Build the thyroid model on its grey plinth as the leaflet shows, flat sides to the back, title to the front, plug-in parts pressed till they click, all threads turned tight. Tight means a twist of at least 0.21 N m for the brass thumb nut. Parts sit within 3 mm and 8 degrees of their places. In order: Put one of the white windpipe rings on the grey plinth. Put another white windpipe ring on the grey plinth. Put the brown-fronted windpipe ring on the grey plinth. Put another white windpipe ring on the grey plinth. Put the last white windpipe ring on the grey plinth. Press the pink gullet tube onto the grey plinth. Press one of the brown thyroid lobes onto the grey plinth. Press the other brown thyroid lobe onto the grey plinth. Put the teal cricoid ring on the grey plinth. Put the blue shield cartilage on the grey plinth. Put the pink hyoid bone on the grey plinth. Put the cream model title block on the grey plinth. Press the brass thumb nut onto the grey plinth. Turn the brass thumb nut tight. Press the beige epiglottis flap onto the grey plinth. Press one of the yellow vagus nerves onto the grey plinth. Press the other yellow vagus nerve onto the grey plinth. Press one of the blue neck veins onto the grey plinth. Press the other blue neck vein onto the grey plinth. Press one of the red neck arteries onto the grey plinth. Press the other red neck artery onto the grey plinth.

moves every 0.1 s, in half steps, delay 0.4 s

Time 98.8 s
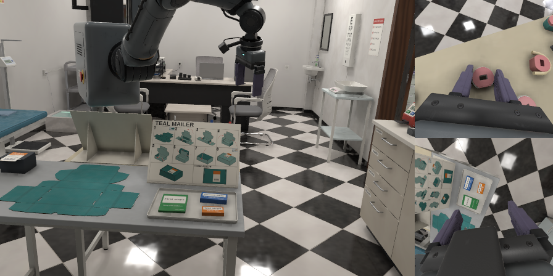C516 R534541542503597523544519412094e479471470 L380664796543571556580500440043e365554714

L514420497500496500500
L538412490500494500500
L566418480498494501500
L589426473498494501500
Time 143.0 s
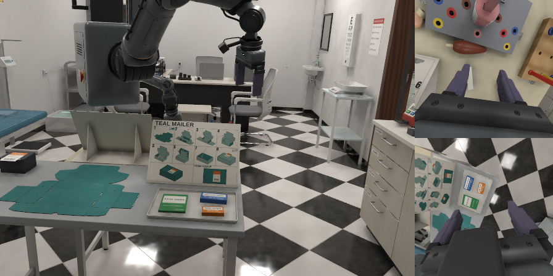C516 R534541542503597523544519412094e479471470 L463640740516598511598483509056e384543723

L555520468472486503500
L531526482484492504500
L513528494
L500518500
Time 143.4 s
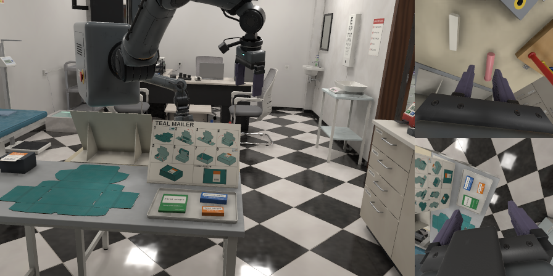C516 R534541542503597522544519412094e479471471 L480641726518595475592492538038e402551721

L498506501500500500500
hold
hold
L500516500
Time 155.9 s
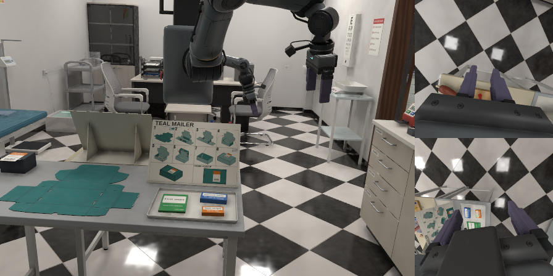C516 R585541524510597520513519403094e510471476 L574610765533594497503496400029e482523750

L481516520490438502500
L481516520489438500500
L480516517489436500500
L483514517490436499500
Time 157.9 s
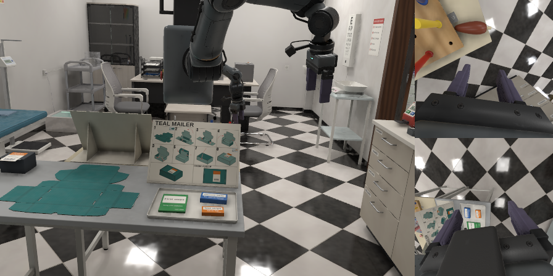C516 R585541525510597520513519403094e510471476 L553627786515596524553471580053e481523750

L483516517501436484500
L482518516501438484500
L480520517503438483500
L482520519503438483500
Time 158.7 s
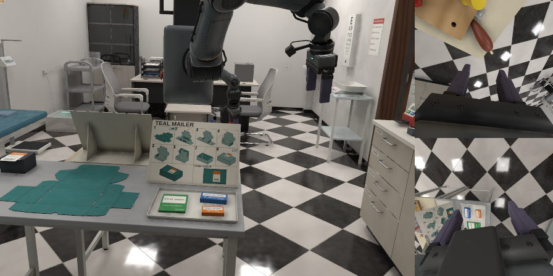C516 R585541524510597520513519403094e510471476 L545635794508593535457472586053e483527750

L489524512504462487500
L493524507503476491500
L497524503501488496500
L500516500
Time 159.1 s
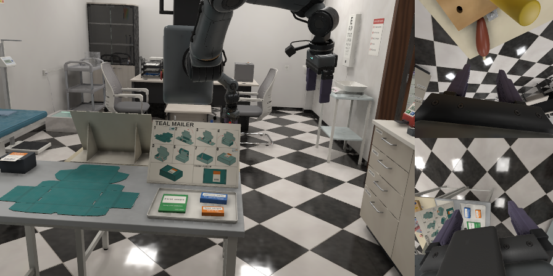C516 R585541525510597520513519403094e510471476 L541640798504592539421479557053e483531749

hold
hold
hold
hold
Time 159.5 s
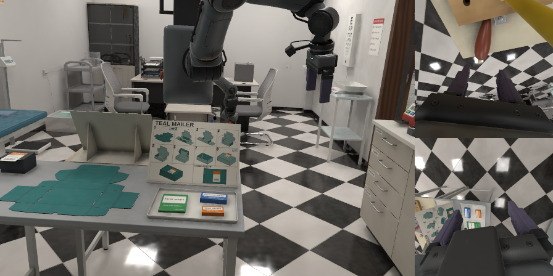C516 R585541524510597520513519403094e510471476 L540645800503591542410484540053e484535749

L497514500
L497532500
L499544499
L500550500500502500500
L500550500
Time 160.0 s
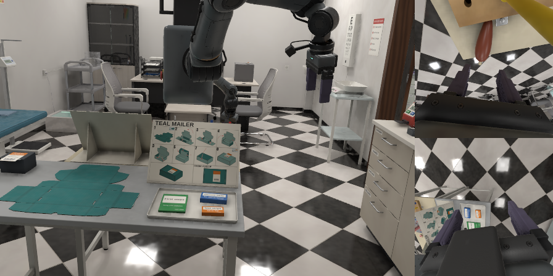C516 R585541524510597520513519403094e510471476 L540646800503591542409484539053e484536749

L499546499
L500534500e513522493
L500522500500500500460
L501510501500500500460
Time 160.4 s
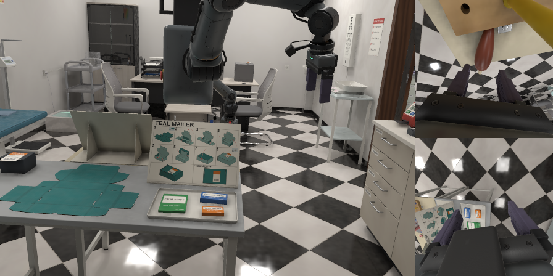C516 R585541524510597520513519403094e510471476 L539655800503591542410484540053e486543747

L497504500500500500460
hold
hold
L501500499500500500460
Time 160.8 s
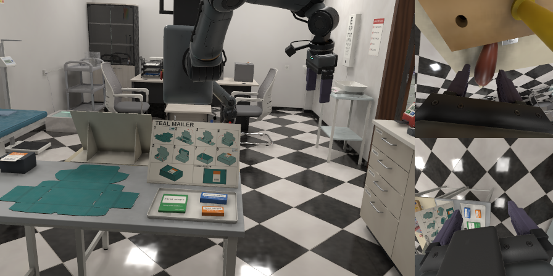C516 R585541524510597520513519403094e510471476 L539663800503591542410484540053e489548746

L500500500500500500490
L500500500500500500490
L500496500500500500490
L500480500
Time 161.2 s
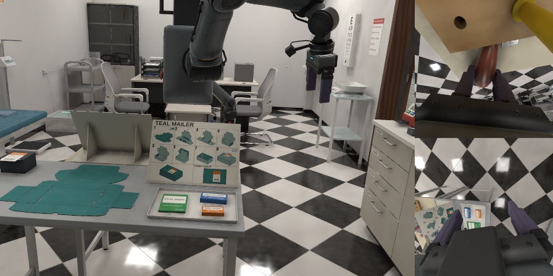C516 R585541524510597520513519403094e510471476 L539663800503591542410484540037e489549746

L501458501
L501432501
L500410500
L500394500
L499384499
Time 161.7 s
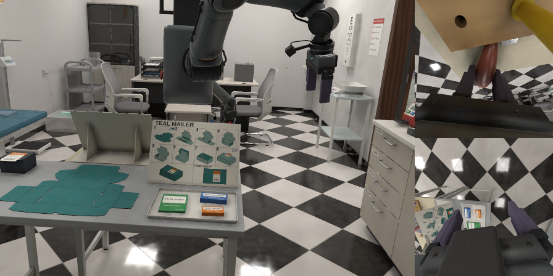C516 R585541524510597520513519403094e510471476 L539662800503591542410484540036e488547746

L498380493
L496382487
L494384480
L493384476
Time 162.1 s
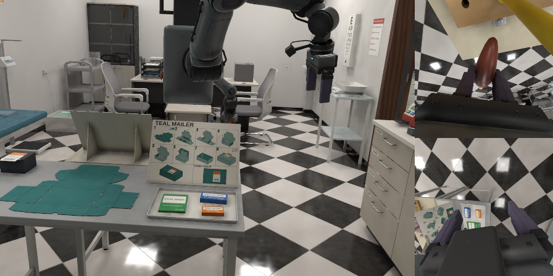C516 R585541524510597520513519403094e510471476 L539643800503591542410484540036e483532749

L494390472e466430484
L492398470
L491414475
L493432479
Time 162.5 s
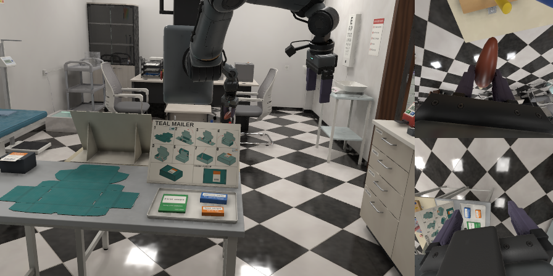C516 R585541524510597520513519403094e510471476 L538617797503591542410484540036e478512749

L495452485
L498468490
L499482496
hold
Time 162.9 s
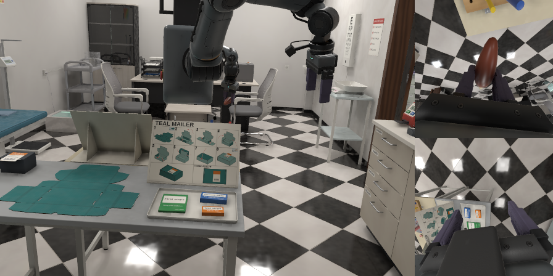C516 R585541524510597520513519403094e510471476 L536595791503591542410484540036e471498745

hold
hold
B497501501
B491503505
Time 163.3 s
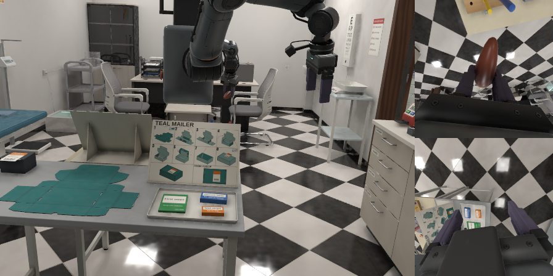C516 R585541524510597520513519403094e510471476 L536587788503591542410484540036e469494743

B481506511
B471510517
B462513521
B455515526
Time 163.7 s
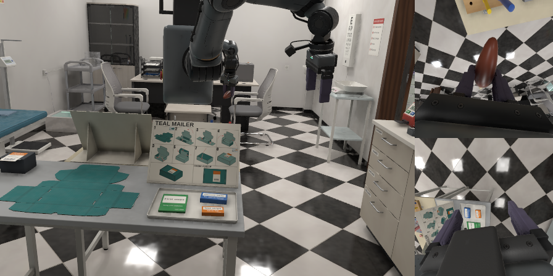C516 R585541525510597520513519403094e509471476 L535587788503591542410484540036e468494744

B449517530
B444519532
B440520534
L500500500 B438520535
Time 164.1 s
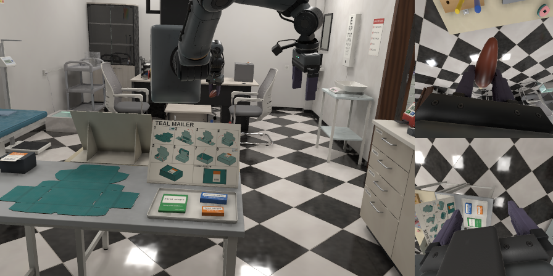C516 R575541534509597521519519404094e503471480 L510587794500591542408484535036e449494745

B438520536
B439520535
B441519534
B445518531
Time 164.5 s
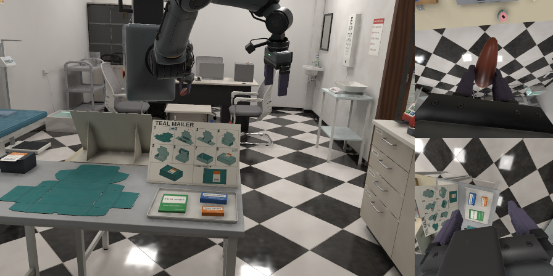C516 R554541549507597522528519406094e490471487 L463587801496591542404484525036e410494746

B451516528
B459514524
B467511520
B475508514
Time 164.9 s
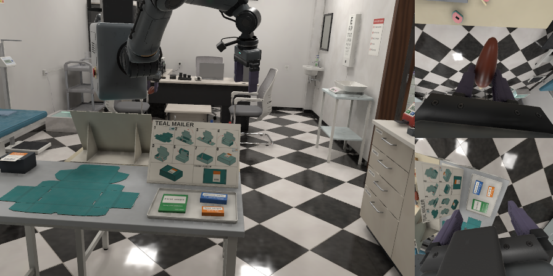C516 R532541562504597522538519410094e474471494 L413587803492591541402484515036e366494743

B485505509
B494503504
hold
hold
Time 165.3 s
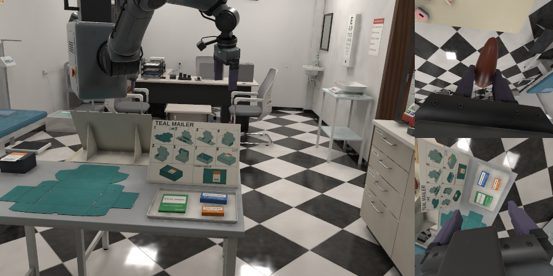C516 R516541569503597522545519413094e462471498 L382587801489591540402484508036e336494737

hold
hold
hold
L515504495498512501500
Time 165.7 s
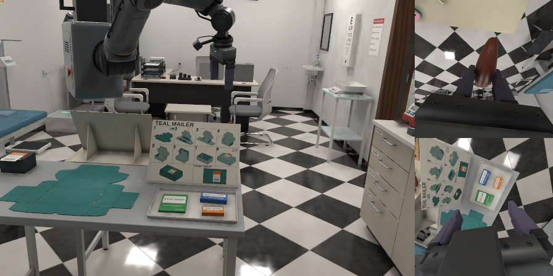C516 R514541570503597523546519413094e460471498 L377587801488591540401484507036e329494736

L532510489496524502500
L545516483497538504500
L553520481495552504500
L557522479495560504500
L555524480500564504500
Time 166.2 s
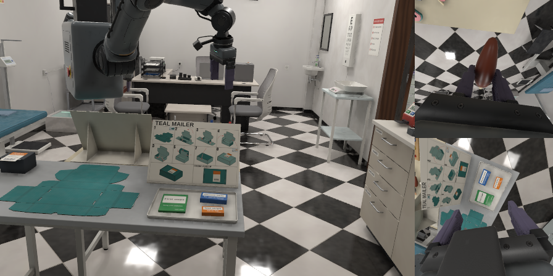C516 R514541570502597523546519413094e460471498 L378587801489591540402484510036e330495736

L551528482502566504500
L546530484504566503500
L541528484508566503500
L540528485511566504500
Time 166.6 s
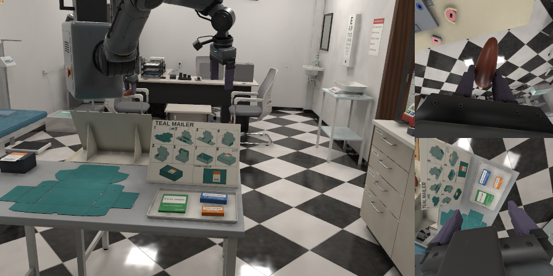C516 R514541570503597523546519413094e460471498 L389592796501592539413482546036e330496737

L536528487513566505500
L536528487517564503500
L534528488519564502500
L532528489521564503500
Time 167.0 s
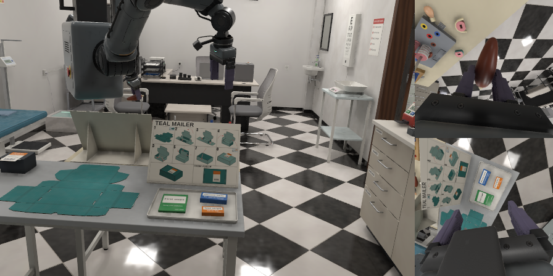C516 R514541570503597523546519413094e460471498 L400598793518591537447477582036e330497738

L532526489525562501500
L532526489527560500500
L531528490530560501500
L531526490533558499500
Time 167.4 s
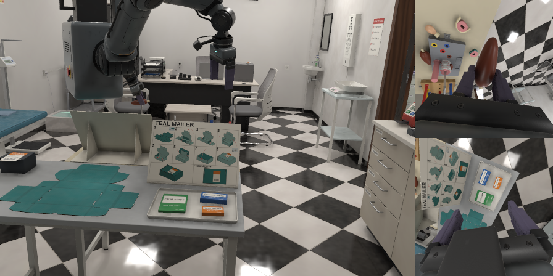C516 R514541570503597523546519413094e460471498 L408605790534587535493465593036e331498738

L530526488536556500500
L530526488538556500500
L531526490539554499500
L529526491542552500500
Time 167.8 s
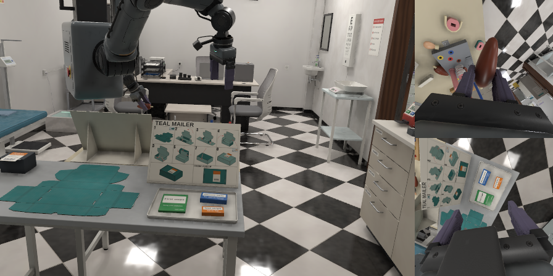C516 R514541570503597523546519413094e460471498 L414610787547582533530450581036e333502740

L530528488544550499500
L530528488546548498500
L528528489548546499500
L530528488550544498500
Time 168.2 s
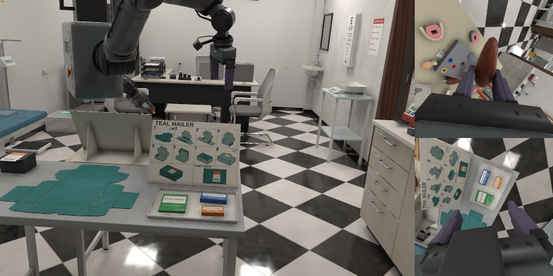C516 R514541570503597523546519413094e460471498 L422617785563571530560430539036e334509743

L532528489552542497500
L532530489554540496500
L531532487556538495500
L531532487556536495500
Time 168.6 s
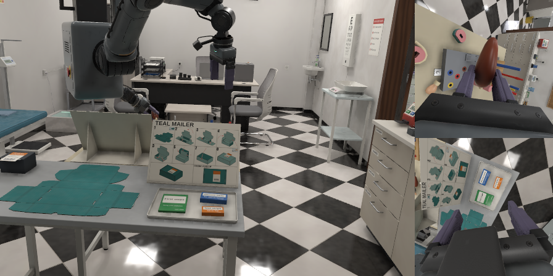C516 R514541570503597523546519413094e460471498 L429623782575560527565425488036e336520745

L533534486557532494500
L534536488559530494500
L535540485559526494500
L535540485557522494500
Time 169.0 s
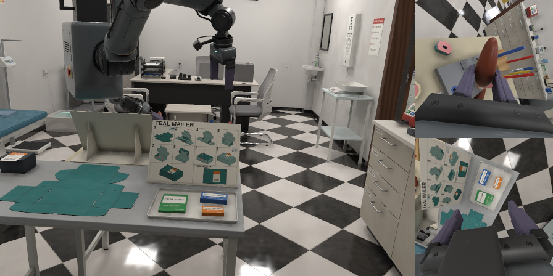C516 R514541570503597523546519413094e460471498 L435629780584549525554435446036e339534745

L530540488548518494500
L524540490539514497500
L515534495525508497500
L505528497513502498500
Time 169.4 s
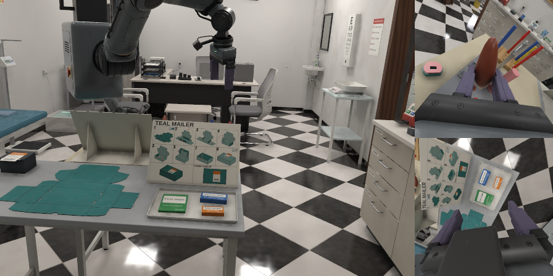C516 R514541570503597523546519413094e460471498 L443638776592532521531471410036e343552742

L500516500504500500500
L498506501
hold
hold
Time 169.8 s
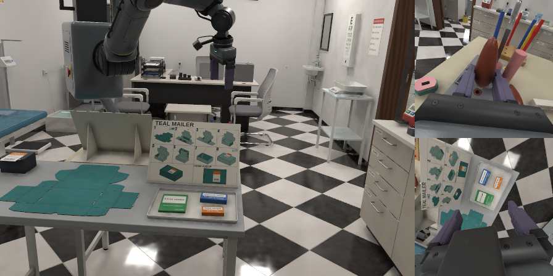C516 R514541570503597523546519413094e460471498 L449647774595523519520498402036e350566737

L499502503
L498504505501500502500
L500504504
L501506502
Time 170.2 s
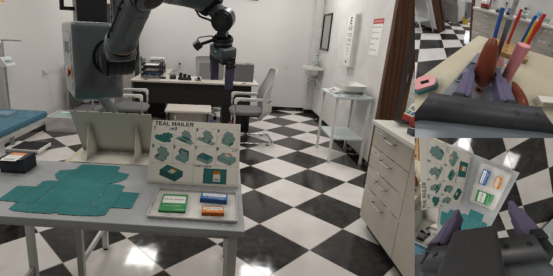C516 R514541570503597523546519413094e460471498 L449649774595522520520500402036e351569736

L500512500
L499516498
L499512498
hold
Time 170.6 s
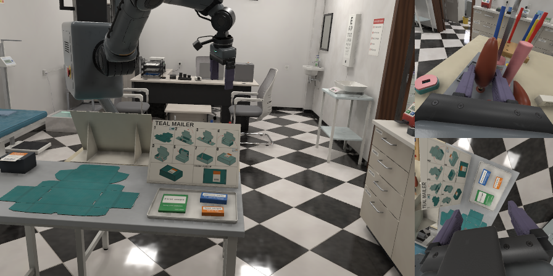C516 R514541570503597523546519413094e460471498 L448650775595523520520501402036e351569736

hold
hold
L499510503
L497518504
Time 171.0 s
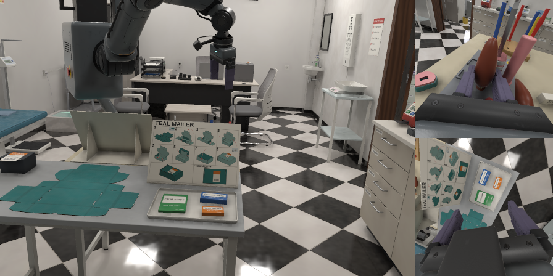C516 R514541570503597523546519413094e460471498 L449652775595523520520501402036e353572734

L499520503
L499518503
L498520501
L496518502
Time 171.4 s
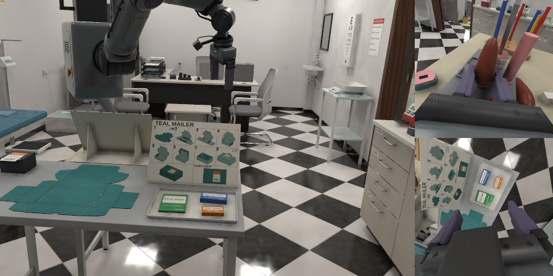C516 R514541570503597523546519413094e460471498 L449654775595523520520500402036e353572734

L496508502
L495500503
L495498503
L496496502
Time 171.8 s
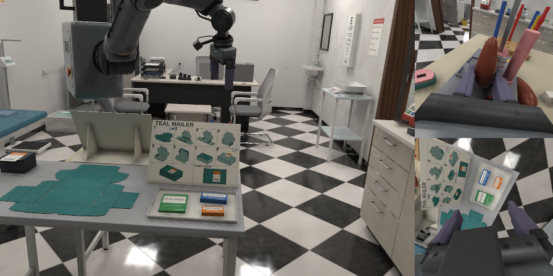C516 R514541570503597523546519413094e460471498 L449655775596520519520500402036e355576732

hold
hold
L497494504
hold
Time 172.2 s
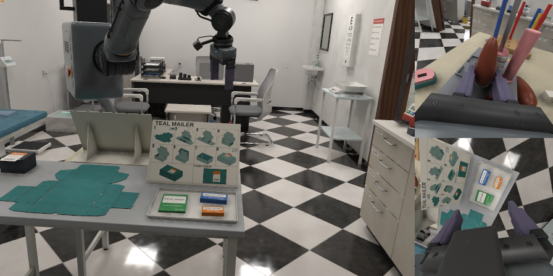C516 R514541570503597523546519413094e460471498 L449655775595523520520501402036e354574733

L497492504
hold
L497492504501500497500
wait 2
L497492504501500497516
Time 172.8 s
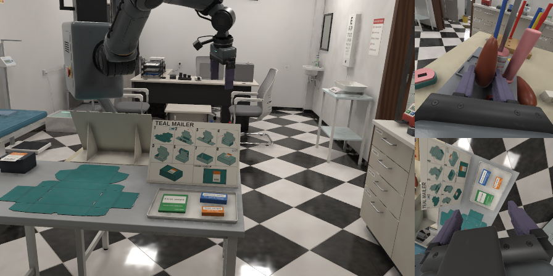C516 R514541570503597523546519413094e460471498 L449655775595524520520501402036e354573733

hold
hold
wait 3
L497498499
L480490496
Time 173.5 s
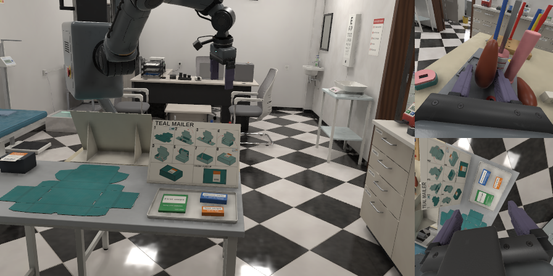C516 R514541570503597523546519413094e460471498 L449654775595523520520501402044e354573733

L465480492500500504500
L453476490497500521500
L448476485493502541496
L456478477491502555500
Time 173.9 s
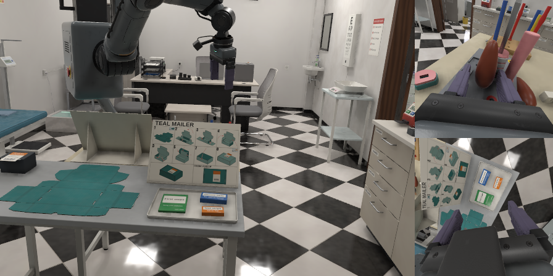C516 R514541570503597523546519413094e460471498 L448654775595523520520501402052e353573733

L467482465490504562478
L485488456489506565500
L498494454489506565471
L508496456490506563500
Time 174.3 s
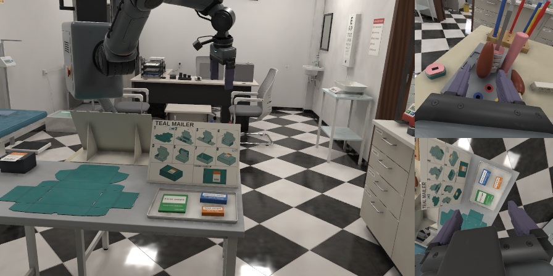C516 R514541570502597523546519413094e460471498 L439649773590538519520502402052e345556741

L509496460489504561500
L511496459489504561500
L515494457489506559500e595556512
L517500458490504552500e608554508
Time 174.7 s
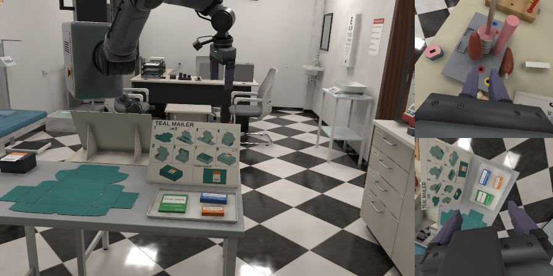C516 R514541570502597523546519413094e460471498 L434646764563577513516503401017e342536746

L517506465492504544500e607546501
L508518476493502532500e583534497
L504524489497500517500
L501518497499500507500
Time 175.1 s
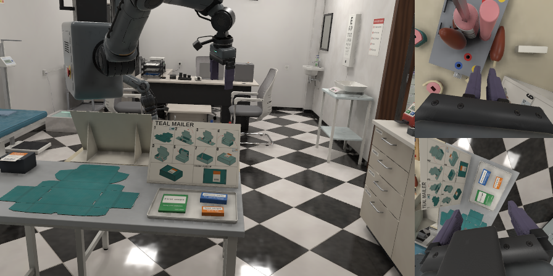C516 R514541570503597522546519413094e460471499 L436646755524597505511502401016e354543748

hold
hold
L500500500
hold
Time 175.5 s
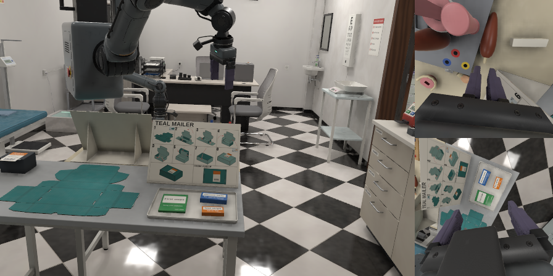C516 R514541570503597522546519413094e460471499 L438649750501600500509500400016e371551748

L500514500
L500530500
L499544498500502500500
L500548500
